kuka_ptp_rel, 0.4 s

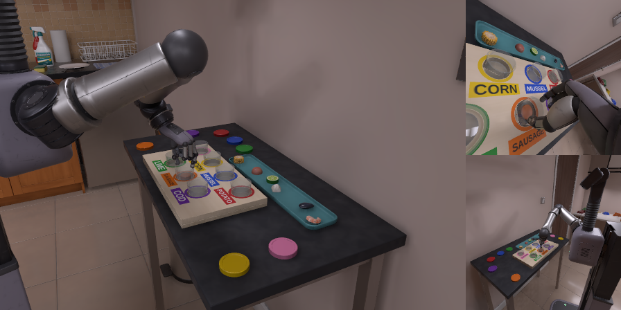R joints 122 37 53 133 83 95 -22, 376 -139 928, 0 0 -100, 36 -93 0, 21, tips 12 16 104, 12 63 106, 5 36 62, -8 34 55. Torso joints 758. Base. Camera -124 -900 1336, 61 69 -40, 74 -67 -2

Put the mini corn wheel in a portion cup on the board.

PTP_REL {A1 0.34, A2 -0.71, A3 0.16, A4 -8.50, A5 -1.08, A6 -1.87, A7 -10.03}
GRIP(36.4)
SET_thumb({thumb_x -0.1, thumb_y -10.9, thumb_z 0.0})
SET_index({index_x 0.1, index_y 10.6, index_z 0.0})
